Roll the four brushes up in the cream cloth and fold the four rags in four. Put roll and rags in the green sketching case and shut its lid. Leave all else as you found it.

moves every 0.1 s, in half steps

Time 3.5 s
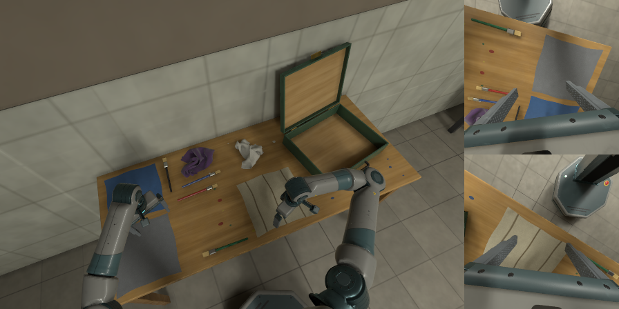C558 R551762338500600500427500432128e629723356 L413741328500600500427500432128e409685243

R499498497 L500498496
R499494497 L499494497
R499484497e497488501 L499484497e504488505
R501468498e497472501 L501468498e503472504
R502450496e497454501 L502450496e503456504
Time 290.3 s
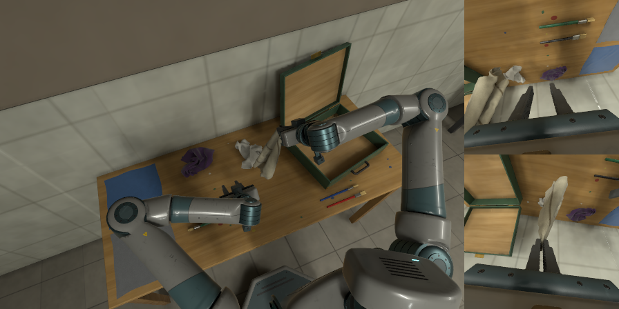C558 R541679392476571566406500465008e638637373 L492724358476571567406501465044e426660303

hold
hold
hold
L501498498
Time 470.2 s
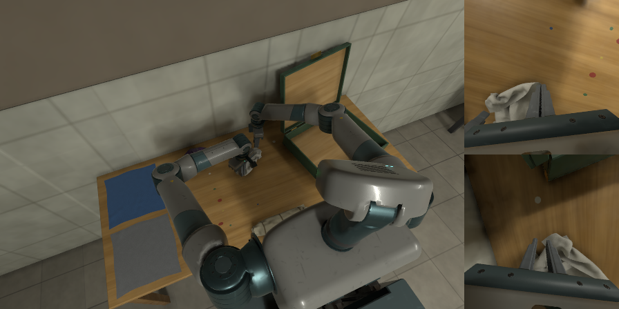C558 R526783448500600500506500400023e595684407 L505776398500600500429500429002e439689347

R499520493501494498495
R498520495501496498500
R499520497500498500495
R499518497
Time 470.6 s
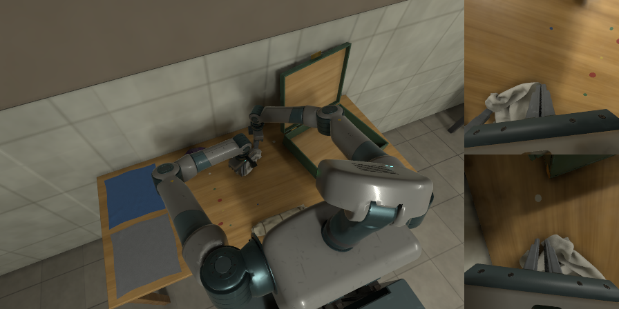C558 R526787448500600500509500400013e593687406 L505776398500600500429500429002e439689347

R501512498500500500496
R500504500
R502500508502500501497
R504502518
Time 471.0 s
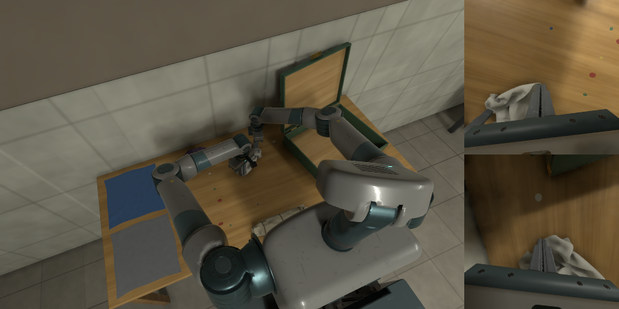C558 R526788448500600500510500400001e593688406 L505776398500600500429500429002e439689347

R503502527
R503500531
R504500534501500498500
R503498531501500498509
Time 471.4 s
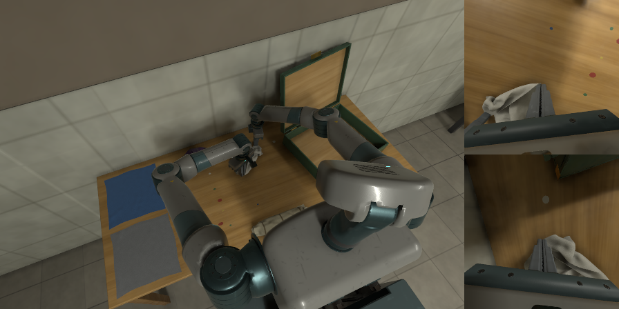C558 R526788453499600500510500400001e589688405 L505776398500600500430500429002e439689347

R505492521
R502482508500500500515e488488500
R502472496502500501500
R500466488502500501513
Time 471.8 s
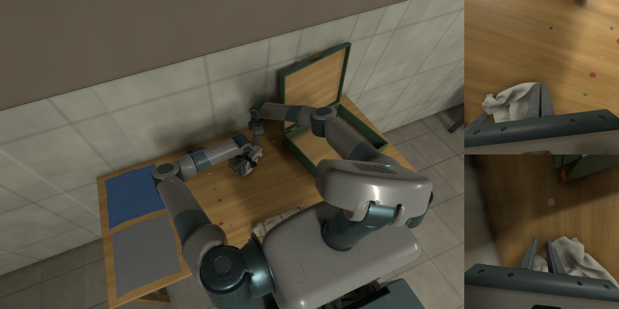C558 R526787456500600500510500400023e588686406 L505776398500600500429500429002e439689347

R501466482
R502470480
R501478485
hold
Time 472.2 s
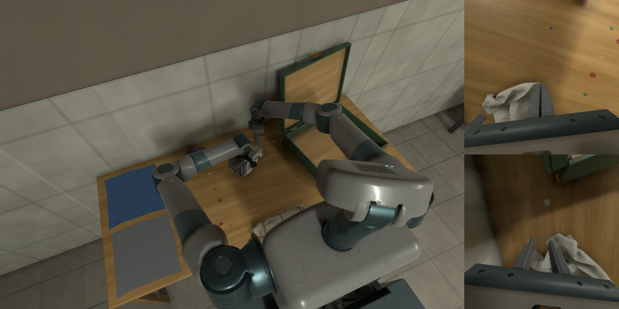C558 R526782454500600501510501400036e592683407 L505776398500600500429500429002e439689347

hold
hold
hold
R501502494500502500495 L503498504
R502506492500506500500 L504500509
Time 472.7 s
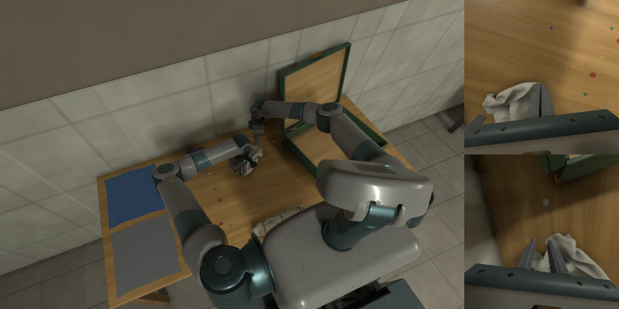C558 R526782453500600500509500400031e593683407 L505776399500600500429500429002e439689348

R501510489500508500495 L507500517
R501512489500510500500 L507500520
R502512488500510500495 L509500521
R502514488500510500500 L507500520
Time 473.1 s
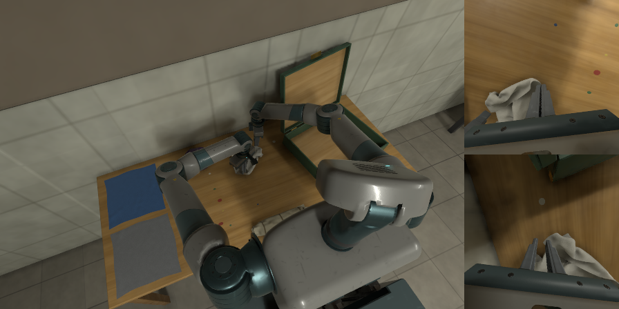C558 R527784452500600500504500400021e593685407 L506776402500600500430500429002e442689349

R501516489500508500495 L506498515
R500518491 L501498510
R500518496500502500495
R500516496
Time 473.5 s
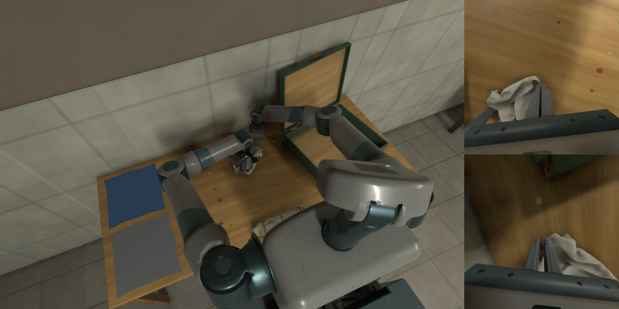C558 R527788451500600500501500400011e593687406 L506776404500600500429500429002e443689350

R501512498500500500497 L500498500
R502504501 L502498501
R507500508500500500497 L504500505
R513502518 L506502510
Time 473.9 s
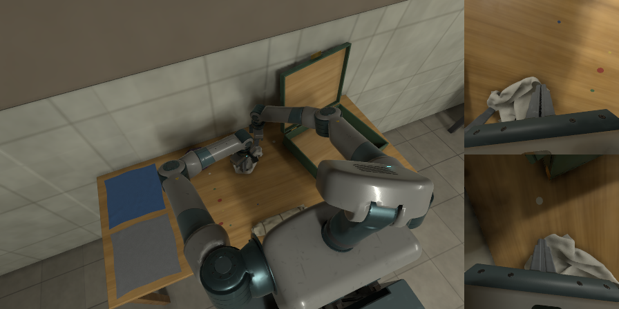C558 R527788452500600500501500400000e592688406 L507777405500600500429500429002e444689350

R516500525 L508502514
R519500528 L509500516
R519500528 L509500516
R518498526503500499510 L507500516
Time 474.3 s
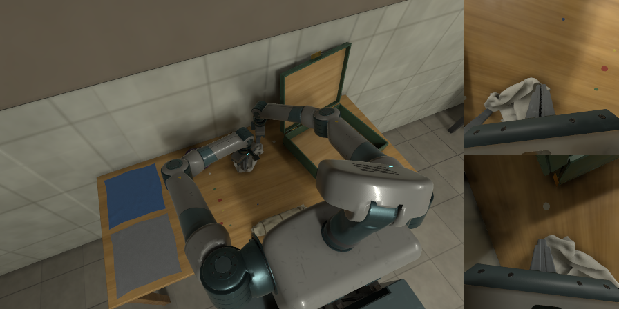C558 R530788457500600499501499400000e591688406 L508777408500600500429500429002e446690352

R512492516 L508500511
R506482506503502499523
R500474496500508500500 L502498501
R496466486500516500513e505480507
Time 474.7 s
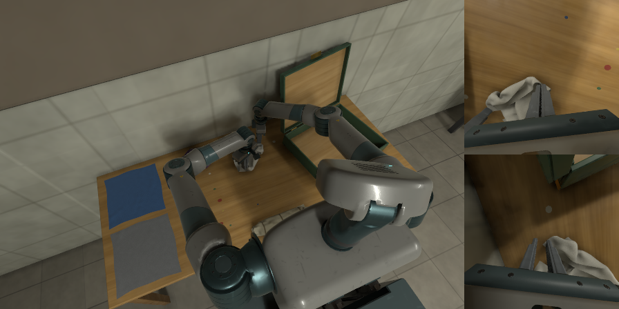C558 R531786458500600500498500400035e592687406 L509777409500600500429500429002e448690352

R494466481500524500500
R493468480500528500500
R495478484500522500500
hold
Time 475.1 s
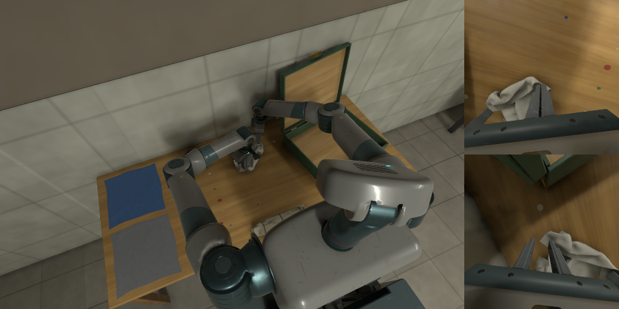C558 R530782455500600500485500401036e594684408 L509777409500600500429500429002e448690352

hold
hold
hold
R502498496500492500500
R502500496500484500497
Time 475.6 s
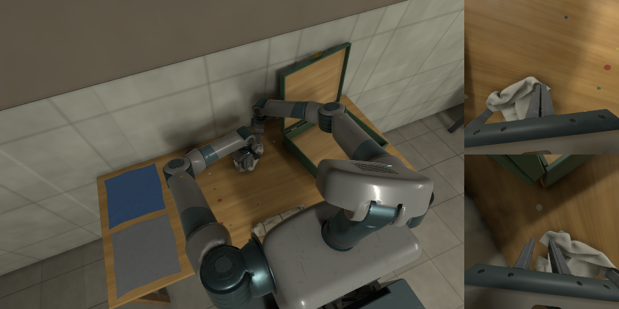C558 R530782455500600500486500401035e595683408 L509777409500600500429500429002e448690352

R502502496500472500500
R502502496500464500500
R503502495500458500500
R503504495500456500496
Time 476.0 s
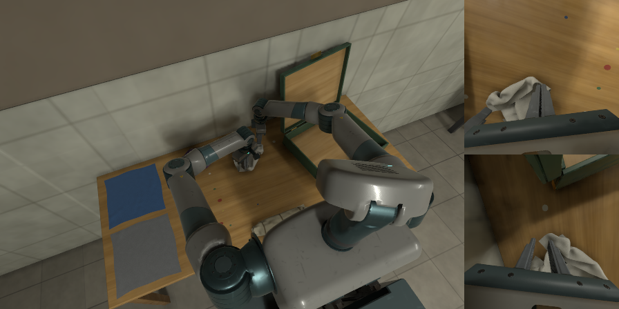C558 R530783455500600500506500400029e595684408 L509777409500600500429500429002e448690352

R503508495500460500500
R502514496501466498500
R500522496501478498500
R500526496
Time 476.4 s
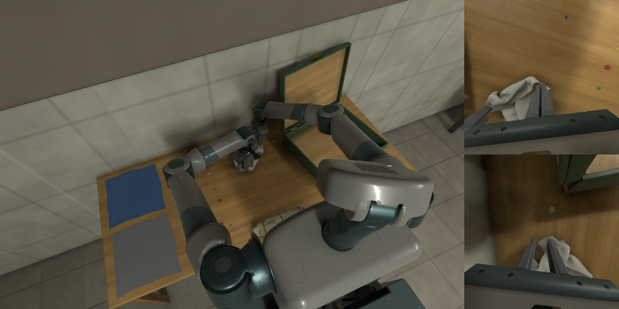C558 R530785455500600500524500403029e594685407 L509777409500600500429500429002e448690352

R500526496
R501518498
R501510498
R501502498502500501500
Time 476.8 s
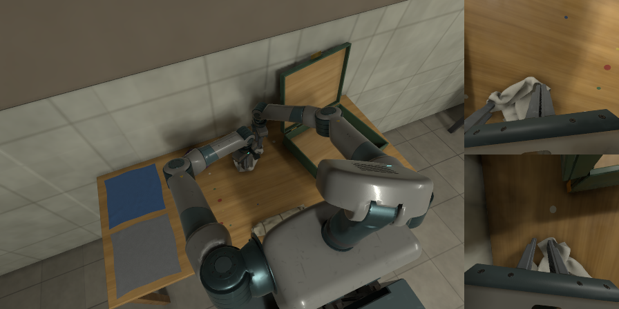C558 R530789455500600500525500403029e592687406 L509777409500600500429500429002e448690352

hold
hold
hold
R501502494500500500495
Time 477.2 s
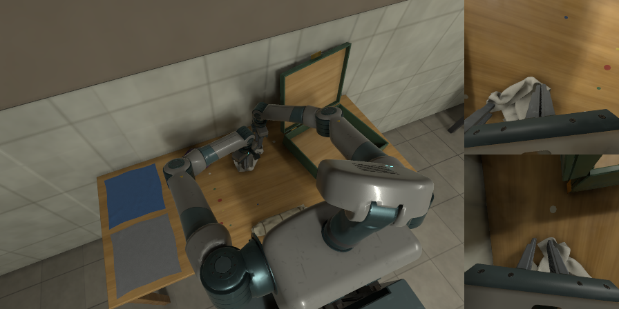C558 R530788455500600500525500403026e593688406 L509777409500600500429500429002e448690352

R502502492e496498500
R503502490500500500495
R504502489
R504502489500500500495
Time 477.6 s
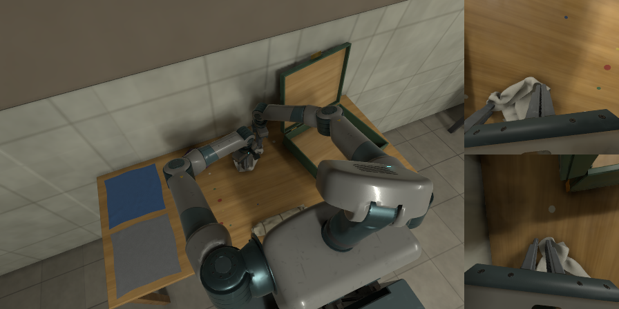C558 R531789454500600500525500403015e593687406 L509777409500600500429500429002e448690352

R504502489
R504502489500500500496
R503502486
R502502488500500500497
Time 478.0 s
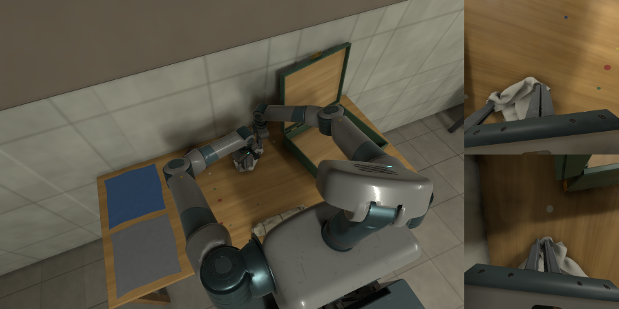C558 R531789452500600500525500403005e595687407 L509777409500600500429500429002e448690352

R502502488
R503502490500500500497
hold
hold
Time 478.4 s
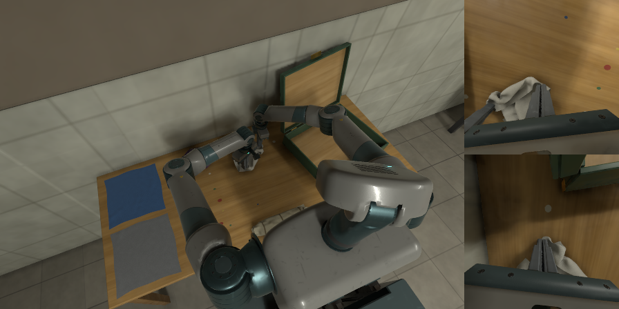C558 R531788452500600500525500403002e596686407 L509777409500600500429500429002e448690352

hold
R505482491 L497482496500498500500
R508460489500500500504 L495464493500494500500
R514430487 L491440491500492500500
R517408482 L491424488500490500500e476458503
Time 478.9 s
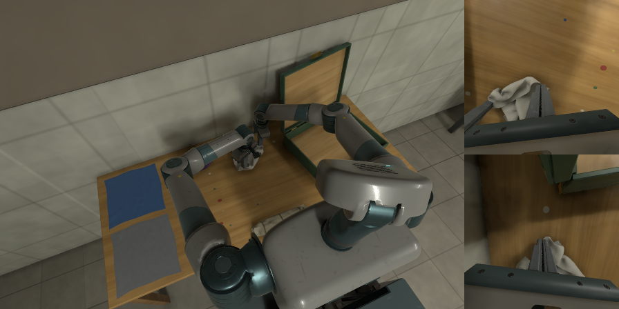C558 R532784451500600501525501403002e600684408 L508773409500600500431500427002e446688352

R520394481 L489412487500490500500
R520392477 L487408486500490500500
R525394471502500501500e554438514 L489410483504490502500
R531396460506500501500 L489412478506488501500
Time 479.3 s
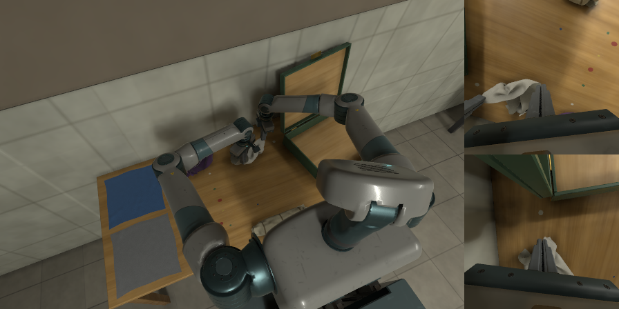C558 R535767447499600501525502403002e610674411 L506758407500600501435501424002e441680352

R539398450510500503500 L492414473510486503500
R542398443511500504500 L495414468513486505500
R544400440513500505500 L495414468515486506500
R544400440513500505500 L496416466516486504500e475454495
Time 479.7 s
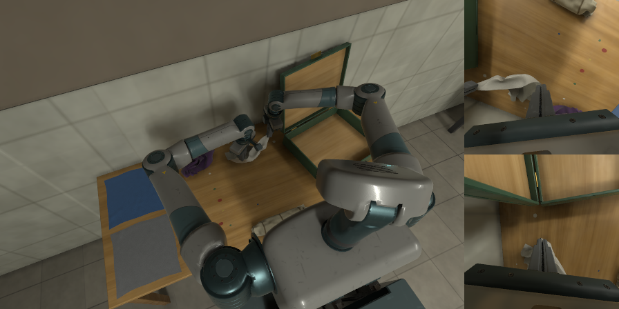C558 R542750439497600509525509404002e624664411 L505744402497600508442505419002e435673351

R545402438513500505500e577444488 L495416468514486503500
R544402440515500506500 L495416468514486503500
R544404437515500506500 L497418469516486504500
R543408435518500505500 L498422467518488505500
